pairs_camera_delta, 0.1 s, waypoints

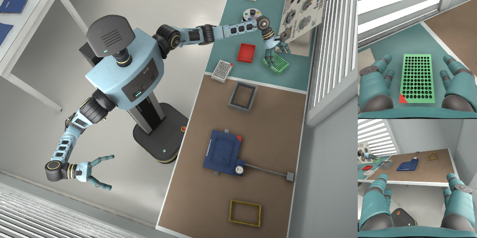R -300 231 996, 98 7 18, -4 99 -16, 112, tips 19 -66 131, 19 66 131, -19 66 131, -19 -66 131. L 565 -344 1291, 56 75 36, -76 64 -14, 101, tips 19 59 131, 19 -58 131, -19 -58 131, -19 58 131. Base. Camera 1218, -12 -36 -93

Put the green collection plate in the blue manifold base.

R: position x=+0 y=+0 z=+0 | L: position x=+0 y=+1 z=+5 grip=-4 thumb thumb_x=+0 thumb_y=-4 thumb_z=+1 index index_x=+0 index_y=+3 index_z=+1 middle middle_x=+0 middle_y=+3 middle_z=+1 ring ring_x=+0 ring_y=-3 ring_z=+1 | base forward=+0 left=+0 turn_left=-0.1
